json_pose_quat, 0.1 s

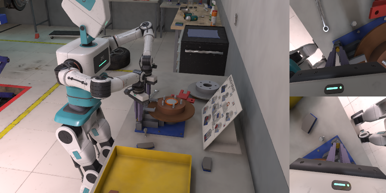R 399 -107 81, 0 0 -100, -81 59 0, 16. L 377 129 81, 0 0 -100, 97 -22 0, 16. Base. Camera 797 -1351 909, -25 85 -47, 96 28 0
{"right": {"position": [0.399, -0.107, 0.081], "rotation": [0.000, 0.455, -0.890, 0.000], "gripper": 0.016}, "left": {"position": [0.377, 0.129, 0.081], "rotation": [0.001, -0.782, -0.623, 0.000], "gripper": 0.016}, "base": [0.000, 0.000, 0.000]}

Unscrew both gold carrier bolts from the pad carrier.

{"right": {"position": [0.400, -0.106, 0.081], "gripper": 0.026}, "left": {"position": [0.378, 0.129, 0.081], "rotation": [0.001, -0.784, -0.621, 0.000], "gripper": 0.026}}
